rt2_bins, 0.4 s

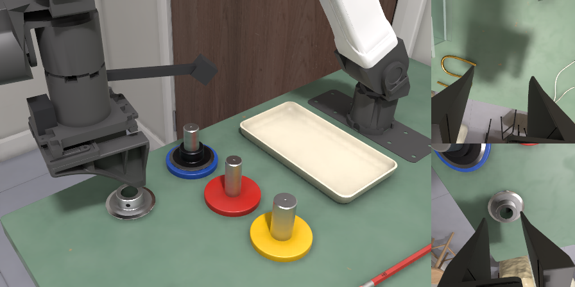R 427 -369 52, 0 0 -100, 15 99 0, 45. L 399 291 117, -4 -8 -100, -3 100 -8, 75. Camera 623 33 412, -50 -63 -60, -79 62 1

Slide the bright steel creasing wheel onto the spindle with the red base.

0 129 128 123 128 128 128 101 128 128 128 128 128 128 0
